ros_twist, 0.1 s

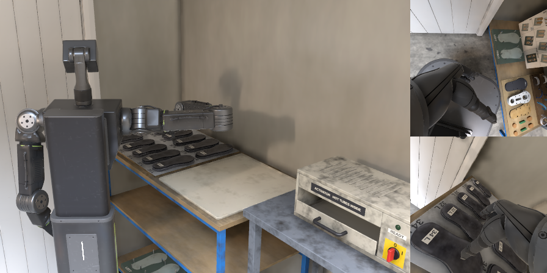R 400 -295 970, -1 7 -100, 82 58 3, 59, tips 13 -9 104, 12 87 104, 5 37 62, -8 34 55, -18 32 50. L 155 10 471, -3 -88 -48, -53 -39 75, 81, tips 13 10 103, 18 -89 104, 3 -90 105, -10 -90 102, -24 -88 86. Base. Camera -1740 -425 1804, 93 -2 -36, -2 -100 0

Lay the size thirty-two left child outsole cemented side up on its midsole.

right_twist: {linear: {x: -0.092, y: -0.066, z: 0.057}, angular: {x: 0.00, y: 0.00, z: 0.00}}
right_gripper: {position: 0.059}
right_thumb: {thumb_x: 0.000, thumb_y: 0.000, thumb_z: 0.000}
right_index: {index_x: 0.000, index_y: 0.000, index_z: 0.000}
right_middle: {middle_x: 0.000, middle_y: 0.000, middle_z: 0.000}
right_ring: {ring_x: 0.000, ring_y: 0.000, ring_z: 0.000}
right_little: {little_x: 0.000, little_y: 0.000, little_z: 0.000}
left_twist: {linear: {x: -0.003, y: 0.000, z: 0.001}, angular: {x: 0.00, y: 0.00, z: 0.00}}
left_gripper: {position: 0.081}
left_thumb: {thumb_x: 0.000, thumb_y: 0.000, thumb_z: 0.000}
left_index: {index_x: 0.000, index_y: 0.000, index_z: 0.000}
left_middle: {middle_x: 0.000, middle_y: 0.000, middle_z: 0.000}
left_ring: {ring_x: 0.000, ring_y: 0.000, ring_z: 0.000}
left_little: {little_x: 0.000, little_y: 0.000, little_z: 0.000}
cmd_vel: {linear: {x: 0.000, y: 0.000}, angular: {z: 0.00}}
